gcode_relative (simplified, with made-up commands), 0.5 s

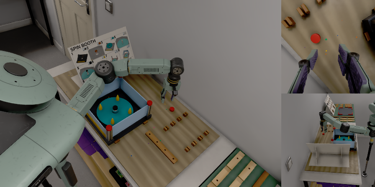R 754 -300 98, 0 0 -100, -60 80 0, 47. Base. Camera -76 -486 1023, 62 27 -74, 49 -87 9

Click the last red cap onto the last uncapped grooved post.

G91 G1 X4.5 Y-35.8 Z-33.0 A0.3 B0.0 C2.7 S46.9
